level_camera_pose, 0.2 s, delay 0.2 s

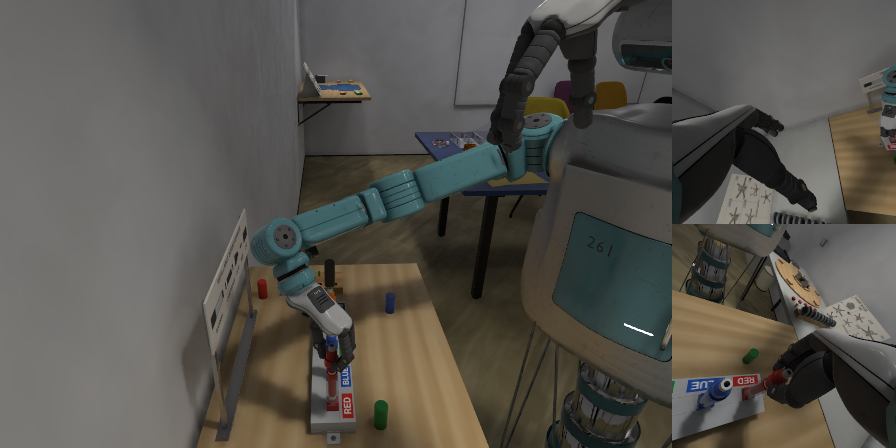R -10 518 558, 0 100 0, 77 0 -64, 18, tips 16 28 124, 24 61 126, 6 60 125. L 189 82 382, 0 100 0, 85 0 53, 96, tips 15 12 123, 21 -106 124, 4 -106 125. Base. Camera 1465, 0 43 90, 100 1 0
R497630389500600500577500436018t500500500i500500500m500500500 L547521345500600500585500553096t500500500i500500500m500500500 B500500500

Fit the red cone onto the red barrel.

R497631389504600502577498436003t501509498i500495498m500496499
